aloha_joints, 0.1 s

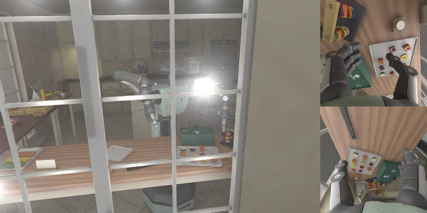R joints 6 132 3 119 -58 48 -31, 406 -381 255, 6 22 -97, -97 24 0, 126, tips 0 -75 145, 23 74 147, 0 74 147, -23 74 147. L joints 123 3 -129 64 -72 45 -85, 639 80 186, -1 0 -100, 61 -79 -1, 62, tips 0 40 145, 23 -39 146, 0 -39 147, -23 -39 147. Torso joints 690. Base. Camera 1670 -1055 784, -83 48 -28, 51 86 -3
[2.141, 0.051, -2.252, 1.121, -1.252, 0.786, -1.492, 0.49, 0.000, 0.040, 0.145, 0.023, -0.039, 0.146, 0.000, -0.039, 0.147, -0.023, -0.039, 0.147, 0.097, 2.308, 0.044, 2.085, -1.019, 0.836, -0.547, 1.00, 0.000, -0.075, 0.145, 0.023, 0.074, 0.147, 0.000, 0.074, 0.147, -0.023, 0.074, 0.147, 0.690, 0.000, 0.000, 0.000]

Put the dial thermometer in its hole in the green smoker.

[2.144, 0.056, -2.247, 1.131, -1.252, 0.781, -1.487, 0.49, 0.000, 0.040, 0.145, 0.023, -0.039, 0.147, 0.000, -0.039, 0.147, -0.023, -0.039, 0.147, 0.103, 2.307, 0.043, 2.089, -1.021, 0.836, -0.546, 1.00, 0.000, -0.075, 0.145, 0.023, 0.074, 0.147, 0.000, 0.074, 0.147, -0.023, 0.074, 0.147, 0.690, 0.043, 0.000, -0.020]
